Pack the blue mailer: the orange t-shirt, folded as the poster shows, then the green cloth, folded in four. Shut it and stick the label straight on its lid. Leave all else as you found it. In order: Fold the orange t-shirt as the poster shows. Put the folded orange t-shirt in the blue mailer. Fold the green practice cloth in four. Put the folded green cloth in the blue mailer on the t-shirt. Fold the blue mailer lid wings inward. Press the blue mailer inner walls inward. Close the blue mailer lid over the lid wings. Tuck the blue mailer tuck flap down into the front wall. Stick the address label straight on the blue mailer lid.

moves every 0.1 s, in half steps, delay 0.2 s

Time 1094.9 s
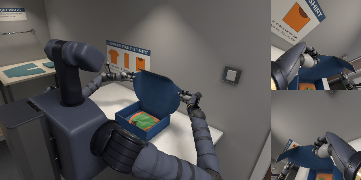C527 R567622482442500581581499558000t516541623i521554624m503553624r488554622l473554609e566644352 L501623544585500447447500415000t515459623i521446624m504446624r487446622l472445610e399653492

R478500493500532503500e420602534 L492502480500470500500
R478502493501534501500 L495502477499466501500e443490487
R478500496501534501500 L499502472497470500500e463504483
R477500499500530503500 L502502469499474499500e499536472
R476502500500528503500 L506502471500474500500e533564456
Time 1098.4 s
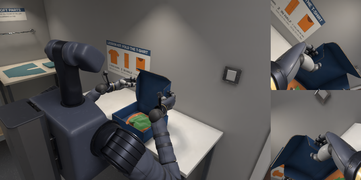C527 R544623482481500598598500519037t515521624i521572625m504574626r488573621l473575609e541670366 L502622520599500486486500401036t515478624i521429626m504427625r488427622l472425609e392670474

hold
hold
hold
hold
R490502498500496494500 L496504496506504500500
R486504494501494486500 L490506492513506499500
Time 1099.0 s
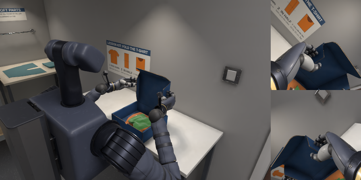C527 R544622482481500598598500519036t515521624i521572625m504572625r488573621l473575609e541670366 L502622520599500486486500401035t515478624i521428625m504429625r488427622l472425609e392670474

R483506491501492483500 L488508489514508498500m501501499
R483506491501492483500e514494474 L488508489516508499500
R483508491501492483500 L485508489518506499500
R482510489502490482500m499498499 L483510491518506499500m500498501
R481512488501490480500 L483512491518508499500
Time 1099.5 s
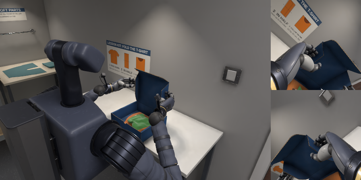C527 R541624479476502597596487524035t515521624i521572625m504571625r488573621l473575609e543670360 L499624518598502481481513403035t515479624i521427626m505430624r488427622l472425609e382666474

R482512486500490479500 L483512491521508500500
R484514488501490477500 L482512489521510500500i500502499m499499500
R484514488501490477500 L482514489521510500500
R484516488501490477500m501502501 L482514489523508498500i500503500
R484516485503490476500i499496500 L481514488523508498500i500502500
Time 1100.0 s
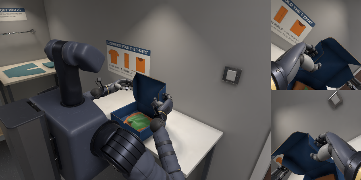C527 R537627475470506595590468530036t515521624i521575625m503570624r488573621l473575609e545669351 L494627515597505475474532409036t515479624i521427625m504428625r488427622l472425609e369655477

R485518484501490475500i499495500 L481516488524510500500
R485518484501490475500i500494500m500501500 L482516489526510498500
R487518485501490475500 L485516489526510498500
R488520484501490475500i500495499 L485518489527510500500
R490518482503490473500 L482518489527510500500
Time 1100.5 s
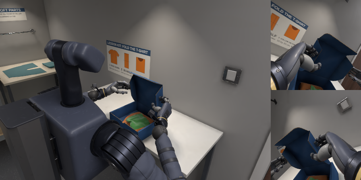C527 R532631470464511593577448537036t515521624i521573626m504572625r488573621l473575609e545668343 L488632512594510469468552421036t515479624i521428625m504428625r488427622l472425609e361643481

R491520484503490473500 L483520491526510498500i500499500
R492520483503490473500i500501500 L483520491526510498500
R492520483503490473500i501503500 L485520492526510498500
R492520485501490475500 L486520494526510498500
R494520487501490475500 L486520494527510500500
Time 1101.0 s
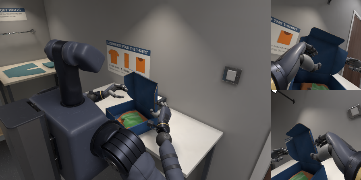C527 R530637465459519589558430542035t515521624i521570625m504572625r488573621l473575609e543668336 L484638509591518464462570440036t515479624i521428625m504428625r488427622l472425609e359637483

R498520489503492473500 L487522495527510500500
R498520491503492476500 L492522497524510500500
R497512494502494487500 L496512498513506499500
R500504497502498496500 L499504499504502499500
L500500500
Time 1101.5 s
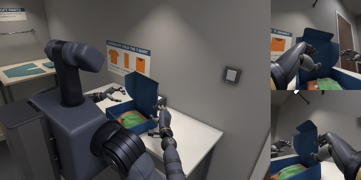C527 R528643462458528586536418544036t515521624i521572625m504572625r488573621l473575609e541669333 L481644507588527461458582462036t515479624i521428625m504428625r488427622l472425609e360636485

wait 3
L500498500
hold
L500498500
hold
hold
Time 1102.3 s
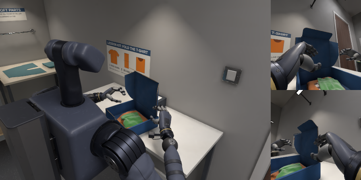C527 R528643462458527586535417544036t515521624i521572625m504572625r488573621l473575609e541670333 L481644507588527461458583463036t515479624i521428625m504428625r488427622l472425609e361636485

R493498501496498496500 L498498504504504502500
R487498504493494493500m500501500l500501500 L495498510508508506500i500499500m500499500
R484498506492494488500 L494500514512510508500
R481500506491494487500t500499500i500501500r500501500 L494500514514510509500t500501500r500499500
R480500505489492485500 L491500514514512509500
R479500503489490485500 L491500514517514509500l500499500
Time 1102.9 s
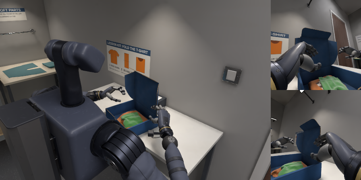C527 R525643463457535583528417549036t515521624i521572625m504573625r488573621l473575609e551661334 L479644509584533458453583471037t515479624i521427625m504427625r488427622l472425609e362632488

R480500505488490484500 L492500515519516509500
R478502506487490482500t500499500m500501500l500501500 L492502518518518511500t500501500i500499500m500499500r500499500
R478504506485490481500 L492504518519518512500
R480506505485490481500i500501500m500501500r500501500 L492504515522518512500l500499500
R480506505484490479500 L494504514522518512500
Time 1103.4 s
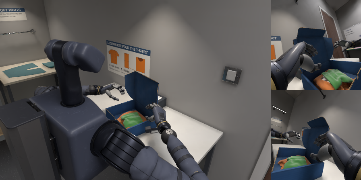C527 R519644464456550574510421560038t515520624i521573625m504573625r488574621l473576609e566641340 L477645513574548453442581493038t515480624i521427625m504427625r488426622l473424609e367630492

R478506506484488479500t500499500m500501500l500501500 L494506514522518512500t500501500i500499500m500499500r500499500
R481508506484488479500 L494508514522520512500
R481512506483488478500t500499500i499501500m500501500r500501500 L495508513523520514500l500499500
R483514505483488478500e515400549 L495510510523520514500
R484514503484488479500t500499500m500501500l499501500e506404551 L495512507523520514500t500501500i500499500m500499500r500499500
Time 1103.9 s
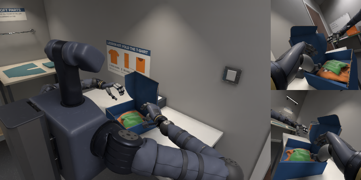C527 R514647465461569561489430571040t515519624i521574625m504575625r488575621l473577609e575616352 L474647517558567453434572521040t515481624i521425625m504425625r488425622l473423609e374628497

R487516504484488479500e497412551 L498514507524520511500
R490516504483488478500t500499500i500501500r500501500e490416552 L498516507524520511500t500501500l500499500
R490518504484488479500e485422552 L498516504522518512500
R491518502484490479500t500499500l500501500e479428551 L500518503521518514500t500501500
R494518503485490481500e476434548 L501518501521518511500
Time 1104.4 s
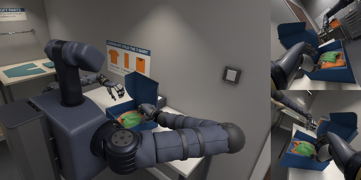C527 R510652466470584545468447578042t515518624i521575625m504576625r488576621l472578609e574593366 L473652520541582461433556548042t515481624i521424625m504424625r488424622l473422609e382627501

R496520504487490482500l500500501e475444547 L501518499521516511500
R496524501491492487500 L501520499517514509500
R497528500495496491500t500501500r500499500l500498500 L501524499511510506500t501500500r500501500l500501500
R500538500t501505499i500498500m500499499 L501536499507506505500t501495500i500502500m500502500
R500544500499500499500t500502500m500498500r500498500 L501546499t500498500r500502500l500502500
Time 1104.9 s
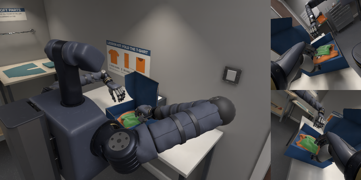C527 R509659466480592533454462580043t515518624i521576625m504576625r488576621l472578610e569583376 L472658520527592471437540567043t515482624i521424625m504424625r488424622l473422609e388626503

R500542500t500504500i500499500m500499500 L501548499t500496500
R500536500t500499500i500499500 L499542499t500501500
R500520500t500499500 L497524500
hold
R499500499
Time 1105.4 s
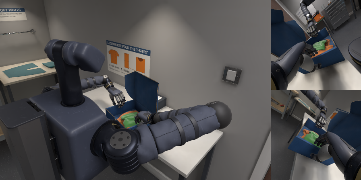C527 R509669466481593532453463580038t515521624i521574625m504574625r488574621l472577609e571591378 L472669520525593472438537569038t515479624i521426625m504426625r488426622l473424609e389630502

Rt500503500i500497500m500496500r500496500l500495500 Lt500497500i500503500m500504500r500504500l500505500
Rt500504500i500496500m500495500 Lt500496500i500504500
Rt501500500i500501500m500501500r500496500
Rt500505499i500499500m500499500 Lt500497500i500501500
Rt500502500i500499500m500498500 Li500501500
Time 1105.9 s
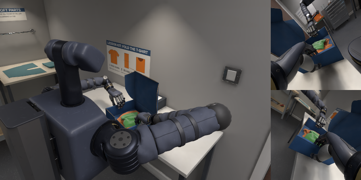C527 R509670466482593532453463580033t515523624i521570625m504571625r488571621l472573609e571591378 L472670520525593472438537569033t515478624i521429625m504430625r488429622l473428609e389630502

Rt500503500i500498500m500498500 Lt500498500m500501500
Rt500505499i500497499m500498499 Lt500501500i500499500
Rt500499500i501499500m500499500 Lt500496500i500501500m500502500
Rt500502500r500496500l500496500 Lt500497500i500503500m500504500r500504500l500504500
Rt500500501i500500501m500498501r500497500 Lt500496500i500504500
Rt500502501i500497501m500496501r500497500 Lt499500500i500499500m500501500
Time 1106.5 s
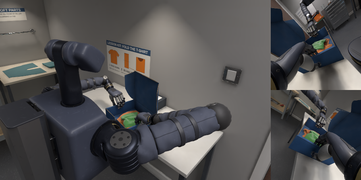C527 R509670466482593532453463580028t515526624i521569625m504569625r488569621l472571609e571591378 L472670520525593472438537569027t515473624i521431625m504432625r488431622l473429609e389630502

Ri500496500m500497500 Lt500495499i500501500m500501500
Rt500504499i500498499 Lt500491498i500504499m500502499
Rt500501500i500498500 Lt501489498i500506499m500503499
Rt500504500i500496500m500496500r500497500l500496500 Lt500496499i500503499r500504500l499500500
Ri500497500r500496500 Lt501495499i500502500m500502500r500505500
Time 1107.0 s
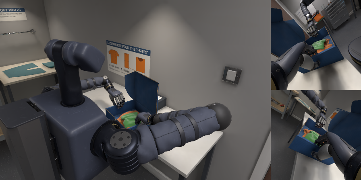C527 R509670466482593532453463580021t515530624i521566625m504566625r488566621l472568609e571591378 L472670520525593472438537569015t515466623i521436624m504436625r488434622l473432609e389630502

Rt500501500i500499500m500499500 L501500499l500501500
Rt500506498i500497499m500498499l500499500 Lt500494499i500502500m500502500r500502499
Rt500510497i500495499m500497499r500495500 Li500503500r500503499
Rt501511497i500494499 Lt500494498m500502499
Lt501493498i500503500m500502500r500502499
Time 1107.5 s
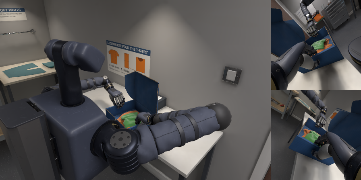C527 R509670466482593532453463580012t515534624i521561624m504561625r488561621l472565609e571591378 L472670520525593472438537569011t515464623i521439624m504439625r488437622l473431609e389630502

Rr500498499 Lm500503500
Rt501509497i500498499m500499499
Rt501510497 Lt501492498i500501499
Rm500499500
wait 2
R507500499500498500500 L504500499499498499500
R513500499 L509500495499496499500m501503499
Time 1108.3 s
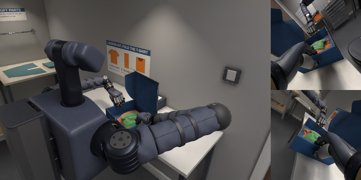C527 R509670466482593532453463580008t515535624i521557624m504559625r487560622l472566609e571591378 L472670520525593472438537569009t515464623i521441624m504440625r487437622l473431609e389630502

R518500499501498501500 L512500492500494500500
R520498498501496501500 L513500491
R524498497500496500500 L515500489500494500500i500501500
R527500497500496500500 L516500488500494500500
R527500497500494500500m500499499 L518500490500494500500
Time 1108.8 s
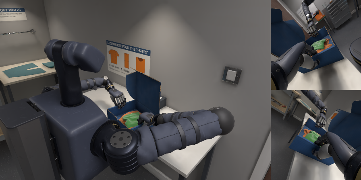C527 R514670465480593531450463578008t515535624i521558624m504559625r487561622l472566609e572593374 L475670518526593473435537566009t515464623i521441624m505440625r487436622l473431609e389630502

R530500497500494500500 L519500488499494499500
R531498499500494500500 L520500487499492499500
R533500497500494500500 L520500487500492500500
R530500497500494500500 L518500487500492500500
R531498499501494501500 L519500485500492500500
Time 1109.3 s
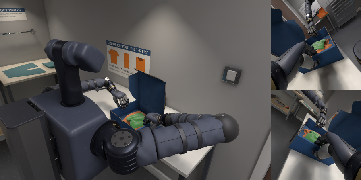C527 R523670465479593530445463575008t515535623i521558624m504559624r487561622l472566609e574597369 L481670515528593475431537562009t515464623i521441624m505440625r487436622l473431609e388631502

R530498497501494501500 L520500487500494500500
R530500497500496500500e504520486 L520500487499494499500r500501500
R528500499500496500500e502514490 L519500488499494499500
R526500498500496500500e502510490 L518500490500494500500m500503498
R524498500500496500500r500498500 L516500491500494500500r500502499
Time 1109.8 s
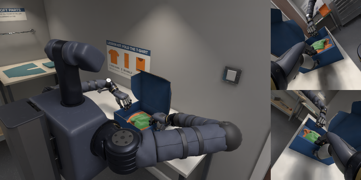C527 R531670464477593529441463572008t515535623i521558624m504559624r487561622l472566609e575601365 L486670512529593476428538558009t515464623i521441624m505440625r487436622l473431609e389632502

R521500500499496501500 L516500491500494500500
R517500498 L512500492
R513498499500498500500r500497499 L507500493499496499500
R508500500 L504500496
L501500499t501491497
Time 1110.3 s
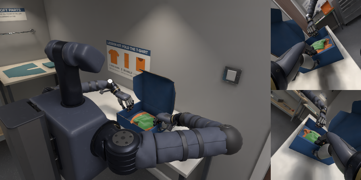C527 R537670464476593528438463570008t515535624i521558624m504559624r487561622l472566609e575603363 L490670510530593477425538555009t515464623i521441624m504440625r487436622l473431609e389632502

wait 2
Rt500505499i500499500m500499500r500499500l500499500 Lt500496499m500502499r500501500
Rt501500500i500500501m500499500r500499500l501500500 Lt500501500i500501500m500501500r500501500l500501500
Rt500499500i500502500m500502500r500502500l500502500 Lt500502500i500498500m500498500r500498500l500498500
Rt500497500i500503500m500503500r500503500l500503500 Lt500503500i500497500m500497500r500497500l500497500
Rm500504500r500503500l500503500 Ll500497500
Rr500502500l500501500 Li500499500r500499500l500499500
Rt500499500r500503500 Lt500502500i500499500m500499500l500503500
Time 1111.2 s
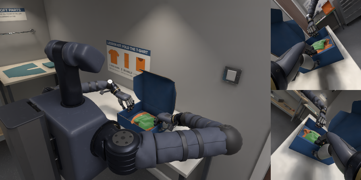C527 R537670464476593528438463570014t515532624i521560624m504562624r487563622l472569609e575603364 L490670510530593477425538554014t515467623i521439624m504437625r487434622l473429609e389632502

Rt500498500i500502500m500501500 Lt500503501i500498501m500498501l500504500
Rt500493501i500507501m500505501r500506499l500503500 Lt500507501i500493501m500494500r500497500l500499500
R500498500i500507501m500505501 L500498500t500507501i500493501
R500496500t500491501i500510501m500508501r501507500l500506500 Lt500509500i500491500m500492500r500493500l500493500
R499496499t500494500m500506500l500505500 L500496500i500494500
R499492499t500494500i500506500m500506500r500505500l500505500 L500490500t500507500i500493500m500494500r500494500l500494500
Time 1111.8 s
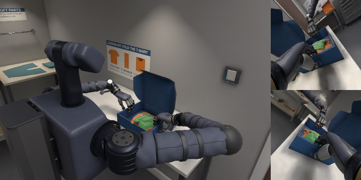C527 R537669464476593528438463570029t515525625i521568625m504569625r487571621l473572609e575603363 L490669510530592477425538554030t515475624i521431625m504430625r487430622l473427609e389632502

R500482500t500495500i500505500m500505500r500504500l500505500 L500480500t500505500m500496500r500496500
R500472500t500495500i500505500m500505500r500505500l500505500 L500472500t500506500i500494500m500494500r500494500l500495500
R500462500t500495500i500505500m500505500r500505500l500505500 L500462500
R500454500t500494500i500505500m500505500r500505500l500505500 L500456500t500506500i500494500m500494500r500494500l500495500
R500452500t500495500i500505500m500505500r500505500l500504500 L500452500l499496500
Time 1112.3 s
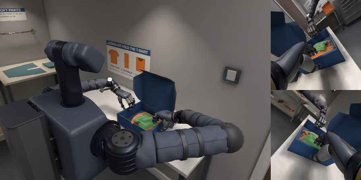C527 R537663464476593528438463570046t515516625i521577625m504578625r488578622l473580609e575599363 L490663510530593477425538554048t515484624i521422625m504422625r487421622l473419609e389630502

R499464499r500503500 L499464499
R500484500 L499484499
L500498500
L501500501
hold
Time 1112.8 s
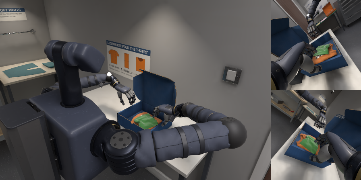C527 R537656464476593528438463570056t514512625i521582625m504582625r488583622l473585609e575594362 L490656510530593477425538554056t515488624i521418625m504418625r487417622l472415609e388627503

R503498494t501499500r500501500l500501500 L496498504t500501500i500499500m500499500r500499500l500499500
R512494486499502501500 L488494511501498501500
R519492483499504501500i500501500m500501500l500501500 L482492519500496503500
R522490480499504501500t500499500 L479492522497496503500t500501500
R525490477497504503500t500498500i500502500m500502500r500501500l500501500 L478490523497496503500t500502500i500499500m500499500r500499500l500499500
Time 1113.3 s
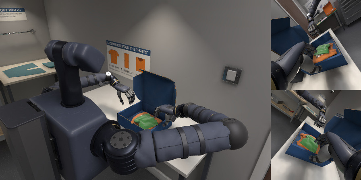C527 R539655461476593527440463571056t515511625i521582625m504583625r488583622l473586609e575594359 L488655512530593478424537553057t515489624i521417625m504417625r487417622l472414609e387626503

R527488476497506503500 L476488527497496503500
R528486474497506503500t500498500m500502500r500502500l500502500 L475486528497494503500i500498500m500498500r500498500l500498500
R528484474497506503500l500501500 L476484527497494503500
R530484476496508504500t500498500i499502500m500502500r500502500l500502500 L477482529497494503500t500502500i500498500m500498500r500498500l500498500
R529482479496508504500l500501500 L479482530497494503500
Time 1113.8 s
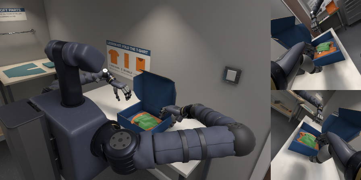C527 R547651455475593527445464575061t515509625i522584625m504585625r487585622l472588609e575592350 L481651519529593476421537548060t515491624i521416625m504415625r487415622l472412609e385624503

R528480483496508504500t500498500i500502500m500502500r500502500l500501500 L482480527496494504500t500503500i500498500m500498500r500498500l500499500
R525478486497508503500 L485478525496494504500
R523474490497506503500t500498500i500502500r500502500l500501500 L490476522496494504500i500498500m500498500r500498500l500499500
R520472495496506504500i500501500 L495472521497492506500
R523470501496508504500i500501500m500501500 L500470521497492506500
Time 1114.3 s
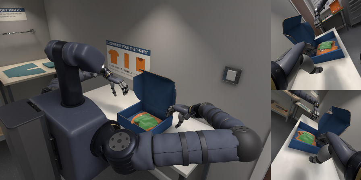C527 R554645450473593525452464580065t515507625i521587625m504587625r487587622l472589609e575590344 L476645527527593474417536542066t515494624i521413625m504413625r487413622l472410609e385621504

R525466504496508504500 L506464524497492503500
R528460510496508504500i500501500 L510460529497494503500
R532458514496508504500 L514458533496494504500
R534458520496510504500r500501500l500502499 L518458535496492504500t500501500i500499500m500499500r501499500
R537456523496510504500 L521456535497492506500
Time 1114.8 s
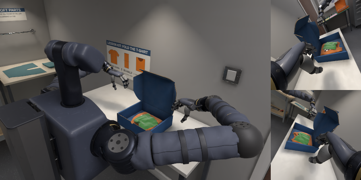C527 R561635452471593523459466585067t515506625i521588626m504588625r487588622l473589609e574585345 L478635534526593473413534535067t515494624i521413625m504412625r487412622l472411609e391617506

R536456524496508504500t500499500m500501500 L524456535497492506500r500499500l500498499
R534460526497508503500 L525458534497492503500
R534464526497508503500i500501500 L527464532497494503500t500501500
R533466527496508504500 L527468532496494504500
R528472531496508504500 L530472530496492504500
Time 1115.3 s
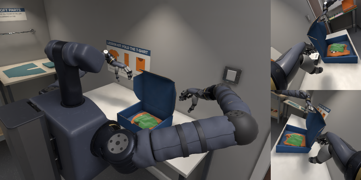C527 R571624459470593522468468589068t515505625i521588626m504589625r487589622l473587610e573581353 L484624544524593471409532527068t515495624i521412625m504412625r487411622l473412609e406610509

R524478535497508503500 L536478524498492504500
R518480541497508503500 L542480519498494504500
R512482549497508503500 L549480512497494503500
R506486551497508503500 L552484504498494504500
R497488551497506503500 L551488497498494504500
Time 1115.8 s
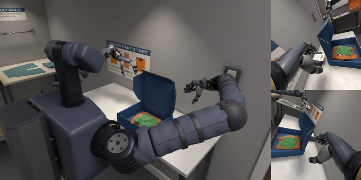C527 R577617469468592521476470592069t515505625i521589626m504589625r487589622l474587610e571578365 L495617550523592469407530520069t514495624i521412625m504412625r487411622l473412610e424600508

R488492543497506503500t500501500i500499500m500499500 L542492489499494501500l499497499
R481498533t500506500i500497500m500498500 L532498482499496501500
R473502527t500501500i500499500m500499500r500499500l499503499 L527502476t501499500m500501500r500501500l499498499
R470504527t500505500i500497500m500498500 L525504472
R472508523500502500500t500498500i500501500m501500500 L524508470i500501500
